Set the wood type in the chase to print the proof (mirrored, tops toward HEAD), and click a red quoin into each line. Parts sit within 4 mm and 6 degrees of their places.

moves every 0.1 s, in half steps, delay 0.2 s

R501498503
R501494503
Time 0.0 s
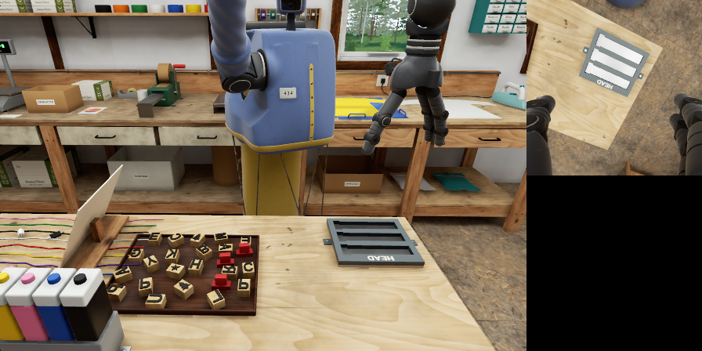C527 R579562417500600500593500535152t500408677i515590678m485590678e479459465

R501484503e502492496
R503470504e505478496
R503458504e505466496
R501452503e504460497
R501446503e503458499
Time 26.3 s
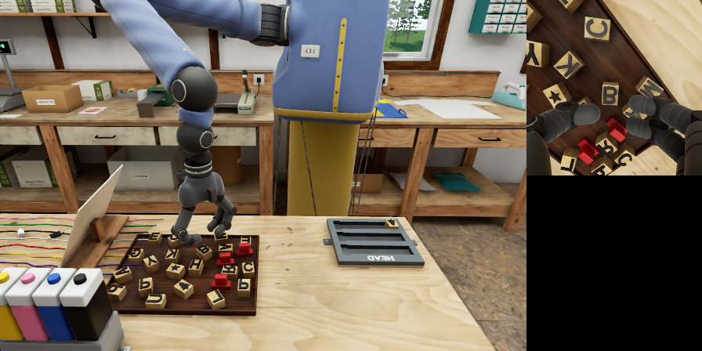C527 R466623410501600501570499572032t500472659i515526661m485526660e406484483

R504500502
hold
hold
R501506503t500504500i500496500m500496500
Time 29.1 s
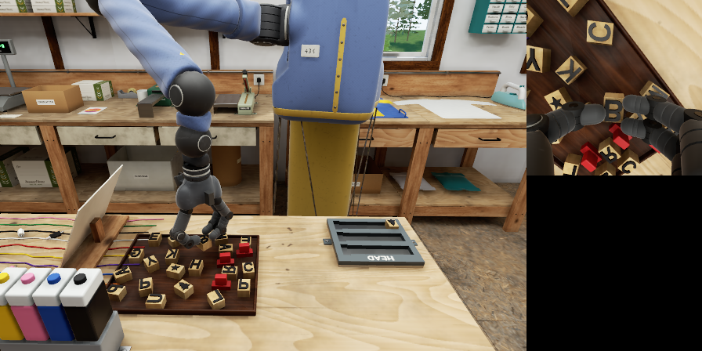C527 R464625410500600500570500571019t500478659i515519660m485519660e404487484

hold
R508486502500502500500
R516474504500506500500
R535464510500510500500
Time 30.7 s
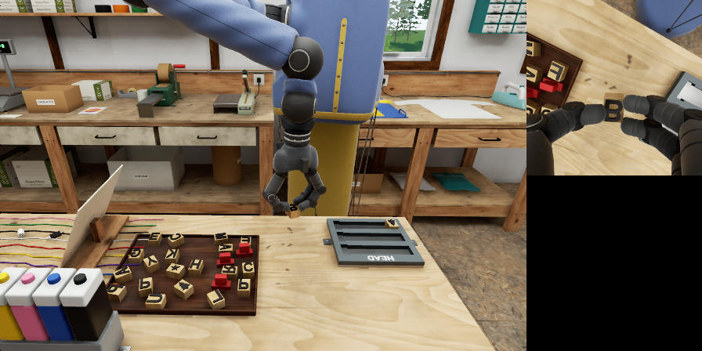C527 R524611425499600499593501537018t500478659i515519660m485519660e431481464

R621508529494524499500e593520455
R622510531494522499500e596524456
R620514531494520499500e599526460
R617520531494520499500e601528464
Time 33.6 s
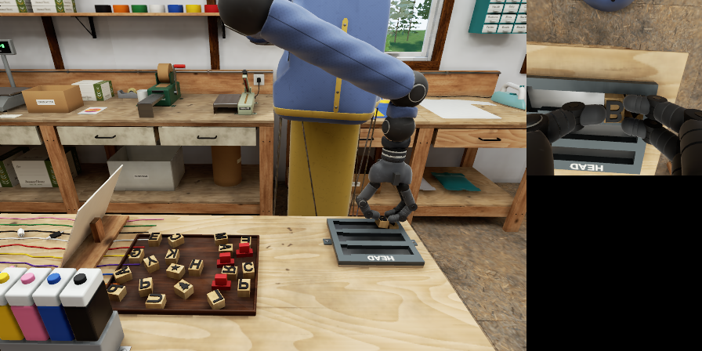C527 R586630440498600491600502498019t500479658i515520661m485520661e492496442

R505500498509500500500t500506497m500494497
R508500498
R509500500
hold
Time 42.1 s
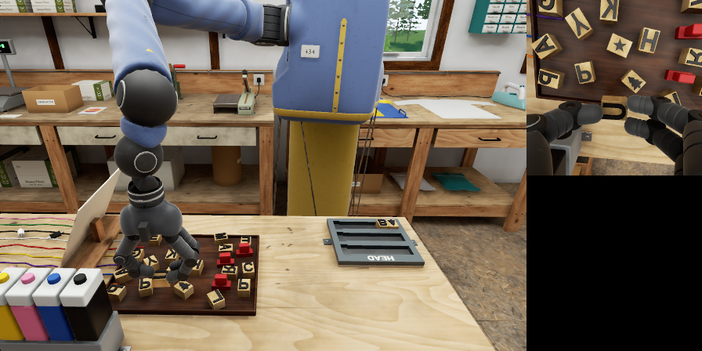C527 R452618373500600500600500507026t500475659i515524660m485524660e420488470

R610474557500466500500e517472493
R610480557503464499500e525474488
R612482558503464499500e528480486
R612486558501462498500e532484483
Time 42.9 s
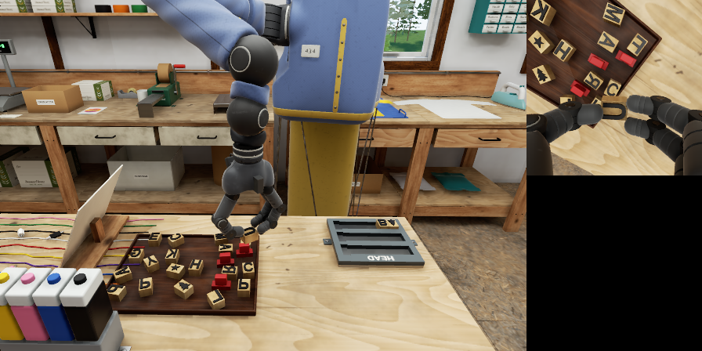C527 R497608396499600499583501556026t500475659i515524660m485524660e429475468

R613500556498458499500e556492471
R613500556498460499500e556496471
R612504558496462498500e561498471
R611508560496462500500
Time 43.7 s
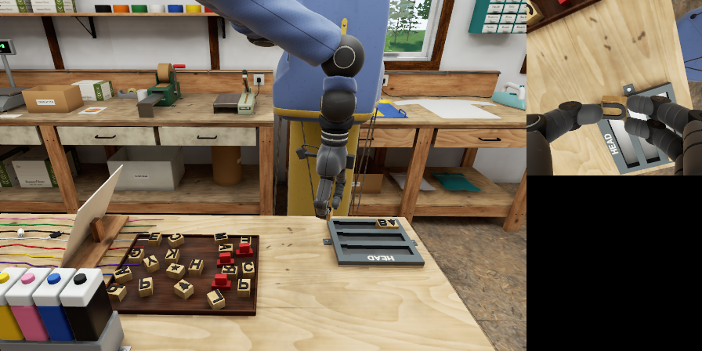C527 R542610420499600496541504591026t500475659i515524660m485524660e455471455

R601528552495472502500e590518471
R586532547495474502500e581526476
R570536538496478500500e567528481
R549538527496484500500
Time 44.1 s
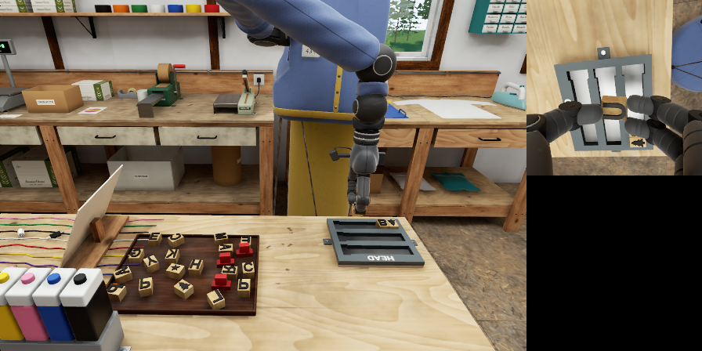C527 R567616433500600491515509598026t500475659i515524660m485524660e475473449

R533534518497490501500
R518526509
R506516506
R501506503
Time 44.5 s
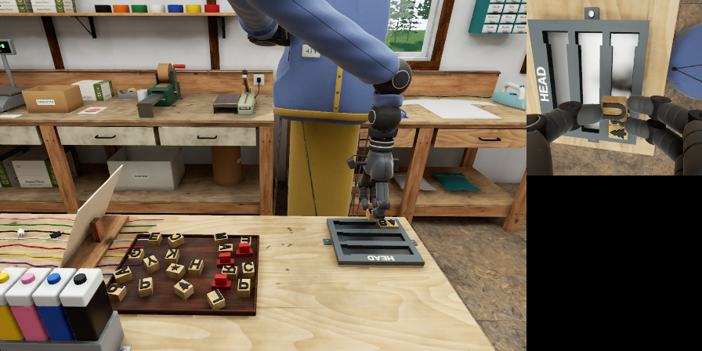C527 R578623438500599488503512599026t500475659i515524660m485524660e488478445

R502500501
hold
hold
hold
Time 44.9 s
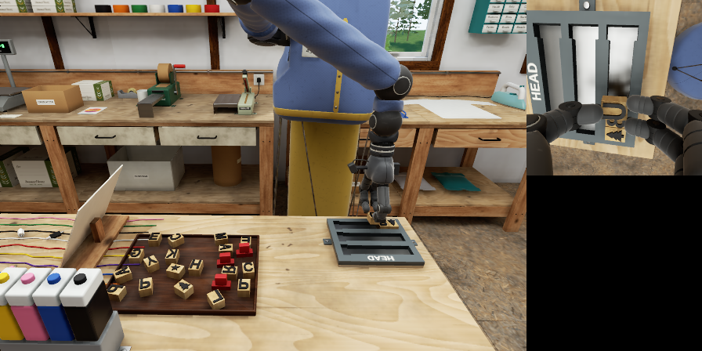C527 R579626439501599488502512599026t500475659i515524660m485524660e489481445

hold
hold
R502500501
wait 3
R501500503500498500500
R500504504
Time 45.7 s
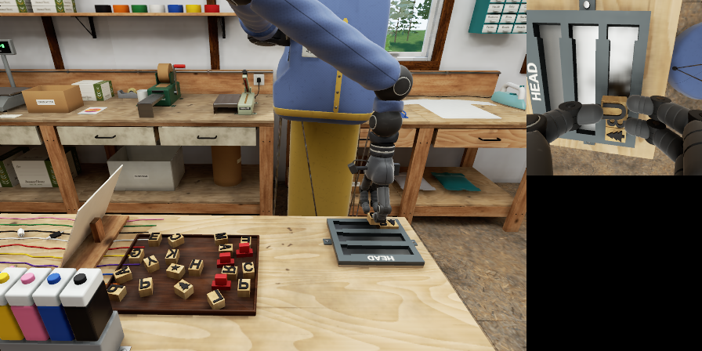C527 R579627439501599488502512599026t500475659i515524660m485524660e489481445

R500508504499498502500
R503510504
R503510504
R503508504
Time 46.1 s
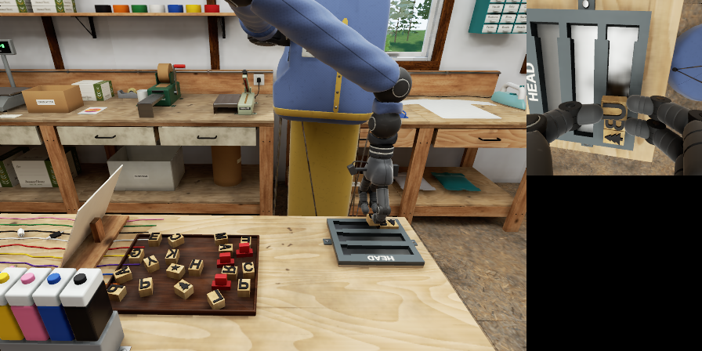C527 R579628440500599487501513599026t500475659i515524660m485524660e489481444

R503506504
hold
R502500505
R502500505502500501500
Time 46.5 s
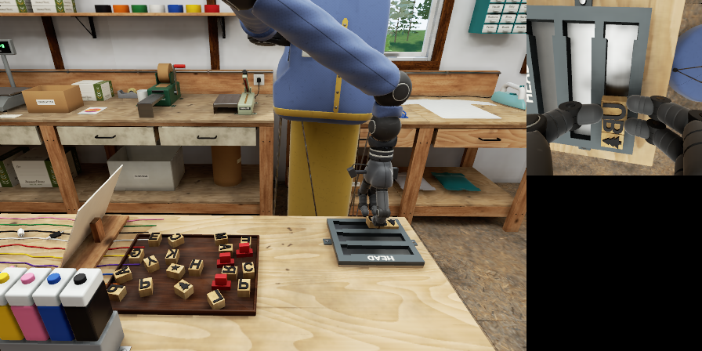C527 R579630440500599488501512599026t500475659i515524660m485524660e490483444

R504502502506500501500
R503504499513498500500
R501506498516498500500
R501506498513500500500
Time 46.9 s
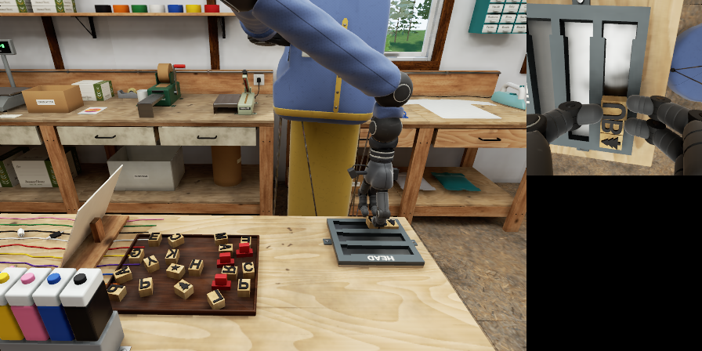C527 R579631440500600491500509600026t500475659i515523660m485523660e490484444

R505506498509500500500
R507504499
R509502500
R508500502
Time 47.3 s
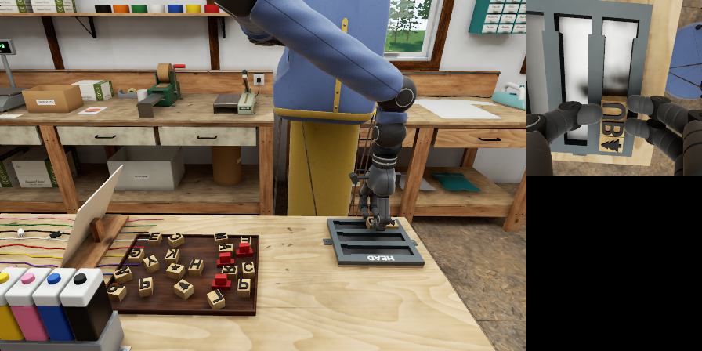C527 R580632440500600500500500600026t500475659i515523660m485523660e489487444

hold
Rt500505498i500497499m500497499
Rt500501500i500499500m500499500
Rt500499500i500501500m500501500
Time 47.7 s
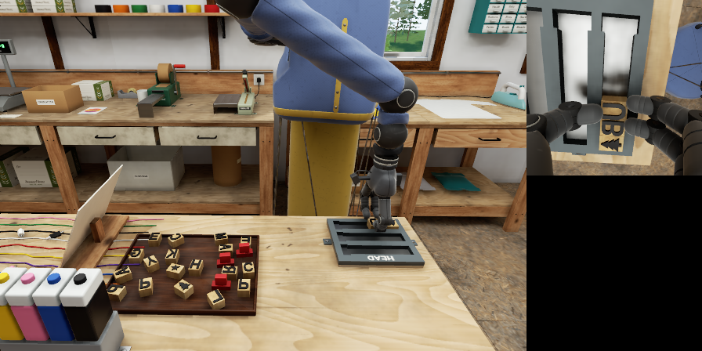C527 R580633440500600499500501600026t500475659i515523660m485523660e490487443

Rt500497500i500503500m500503500
hold
hold
hold
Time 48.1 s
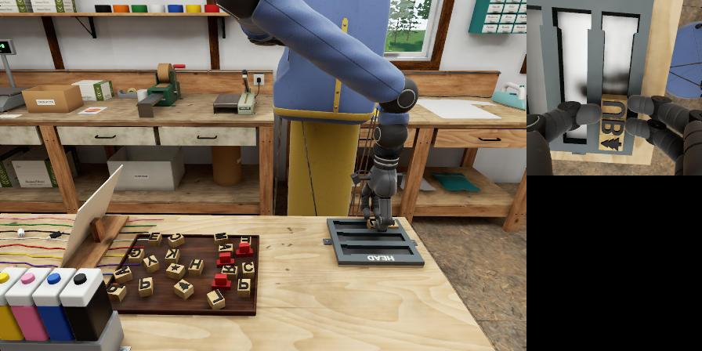C527 R581633440500600499500501600029t500473659i515525661m485525660e490487443

hold
hold
Ri500500499
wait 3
R498486499500508500500
R494472494500520500500e486486504
R480460487500532500500
R463450476500540500500
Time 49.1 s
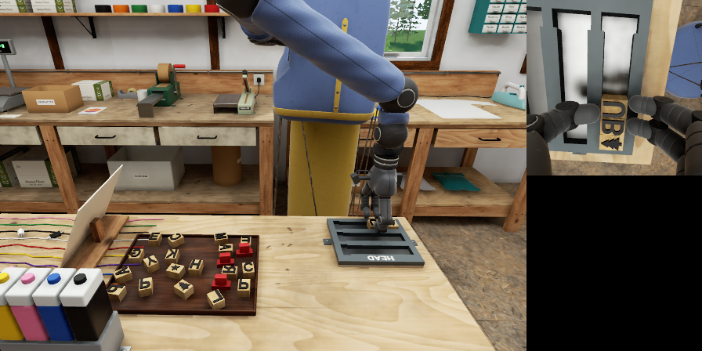C527 R580632440500600500502500600032t500472659i515526660m485526661e489487444

R438448460500550500500
R417452448502556501500
R405460440500562500500e405488524
R401466435499568502500e412492525
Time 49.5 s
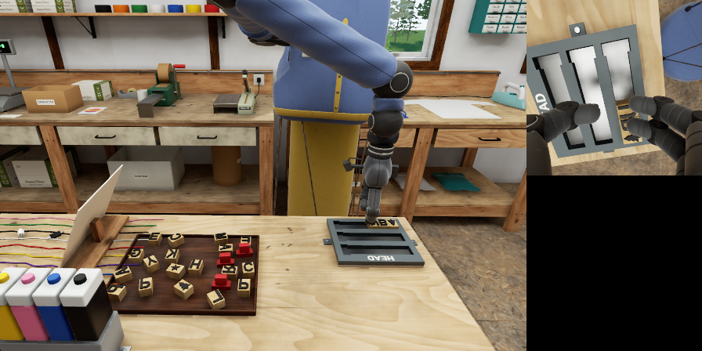C527 R572622434500600499531501595032t500472659i515526660m485526661e479482446

R401474435499570502500e416502525
R400480432500572500500e420512525
R399486434500576500500e424512527
R399488434499578502500e432518525
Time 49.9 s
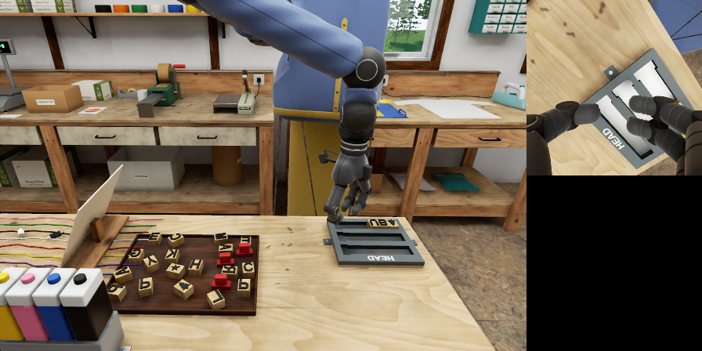C527 R554615422500600500568500574032t500472659i515526660m485526661e459480451

R397492433499578502500e440524522
R399496434499576502500e448526520
R399500434499574502500e454530518
R399502434499574502500e459530517
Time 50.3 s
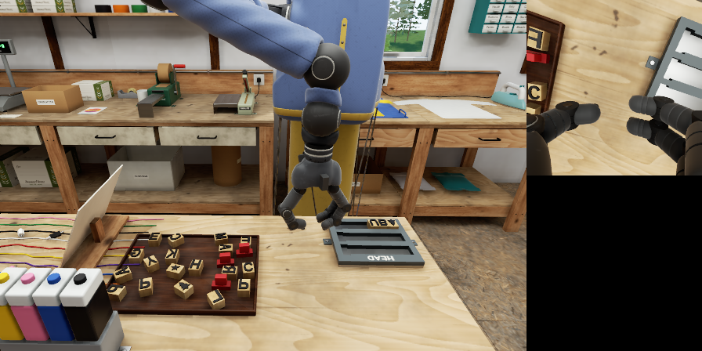C527 R528613405500600500598499518032t500472659i515526660m485526661e443483457

R399506434499572502500e465530515
R401512435499568502500e471534512
R401516435499562502500e477536508
R408522439498558504500e484538505
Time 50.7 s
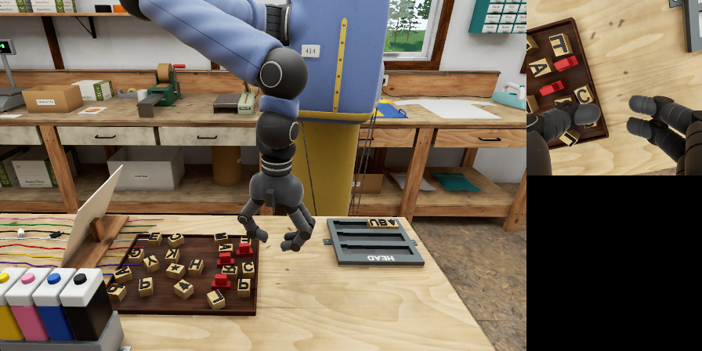C527 R506614390501600501593500463032t500472659i515526660m485526661e433489461

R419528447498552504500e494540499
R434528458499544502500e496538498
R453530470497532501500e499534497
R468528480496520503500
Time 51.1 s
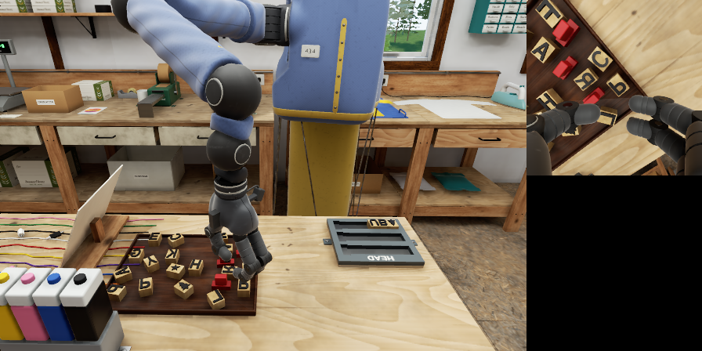C527 R485619377500600501568500427032t500472659i515526660m485526661e429496463

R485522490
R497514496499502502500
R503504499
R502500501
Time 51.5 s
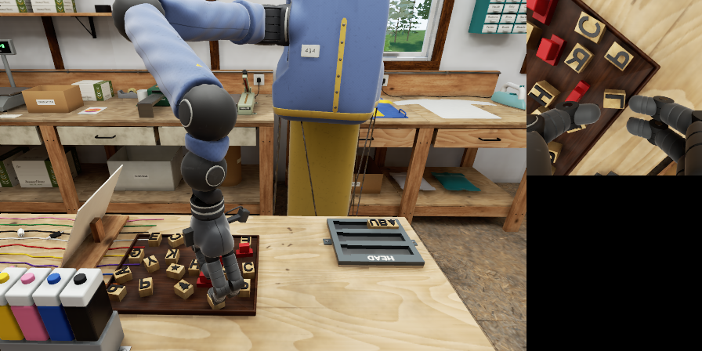C527 R477625372500600500554500416032t500472659i515526660m485526661e429501462

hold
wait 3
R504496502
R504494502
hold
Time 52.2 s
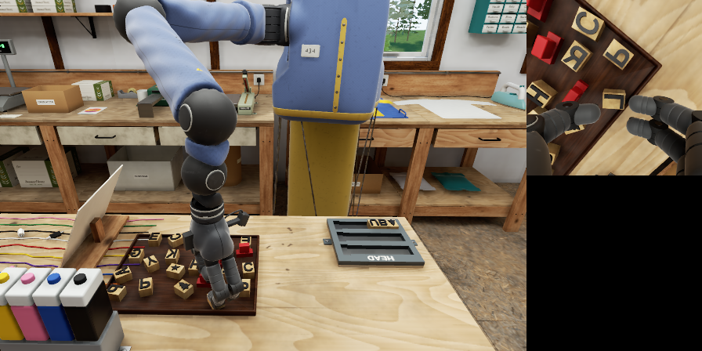C527 R477626371500600500554500416032t500472659i515526660m485526661e429502462

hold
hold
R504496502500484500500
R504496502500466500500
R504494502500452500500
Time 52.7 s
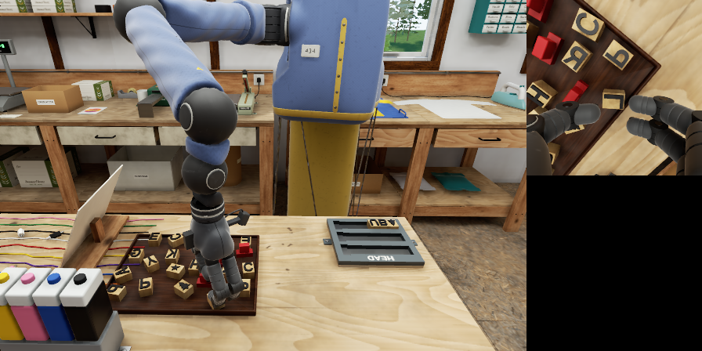C527 R477626371500600500554500416032t500472659i515526660m485526661e429502462

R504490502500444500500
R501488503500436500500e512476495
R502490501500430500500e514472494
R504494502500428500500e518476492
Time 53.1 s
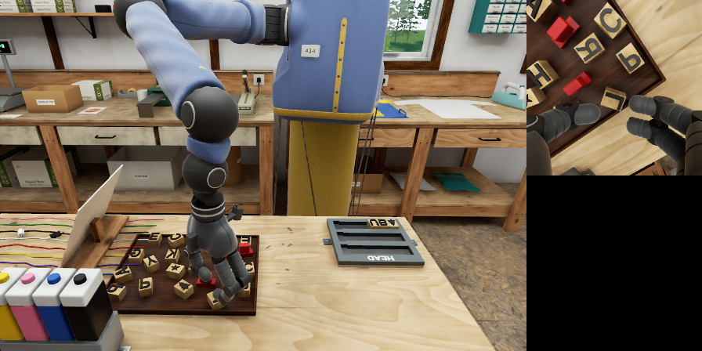C527 R477625372500600500579500438032t500472659i515526660m485526661e430499462

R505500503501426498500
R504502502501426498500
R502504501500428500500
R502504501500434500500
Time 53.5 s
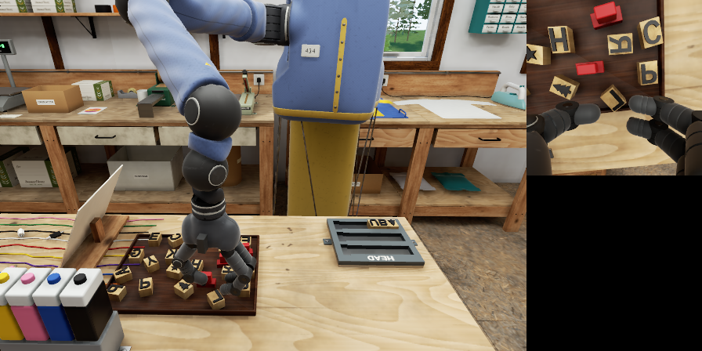C527 R477625372500600500599500487032t500472659i515526660m485526661e433492461

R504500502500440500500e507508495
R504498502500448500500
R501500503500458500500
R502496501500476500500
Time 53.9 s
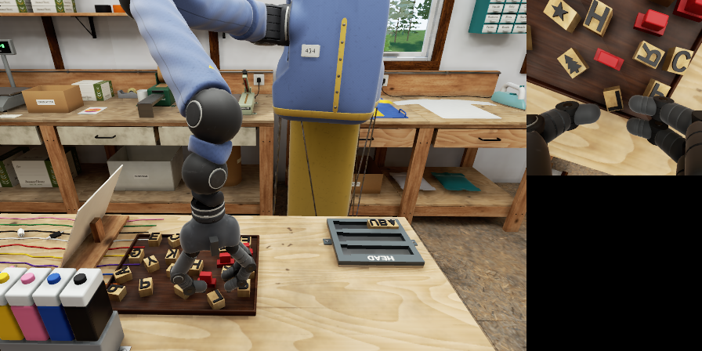C527 R478626371500600500593500537032t500472659i515526660m485526661e435490460

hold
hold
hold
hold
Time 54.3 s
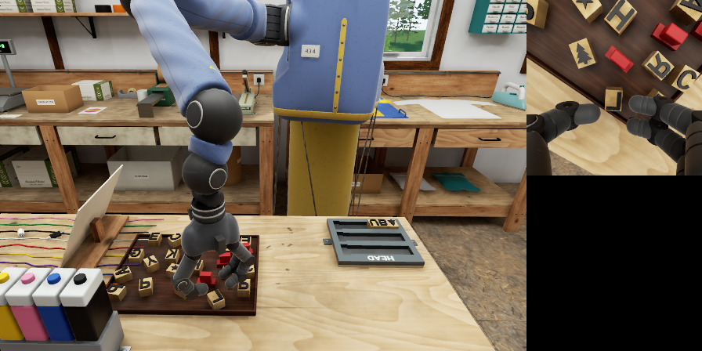C527 R477626372500600500584500554032t500472659i515526660m485526661e435489460

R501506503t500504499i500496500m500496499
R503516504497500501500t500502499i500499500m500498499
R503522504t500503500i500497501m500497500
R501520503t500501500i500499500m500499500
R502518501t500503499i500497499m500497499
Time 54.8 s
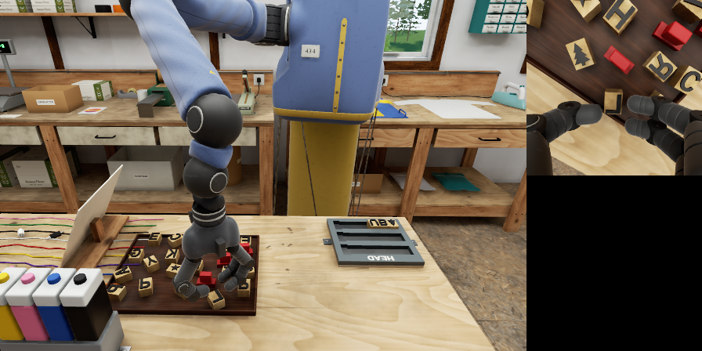C527 R477628372500600500584500554028t500474658i515524660m485524660e435491460

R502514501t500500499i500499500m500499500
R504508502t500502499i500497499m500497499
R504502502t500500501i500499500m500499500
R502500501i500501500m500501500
